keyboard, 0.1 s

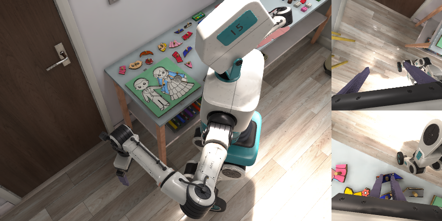R 325 1279 1153, 14 99 -9, -55 0 -84, 27. L -156 1037 410, 0 100 0, 28 0 96, 128. Base. Camera 1304, -2 84 54, 100 2 0

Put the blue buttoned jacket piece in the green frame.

R> x26
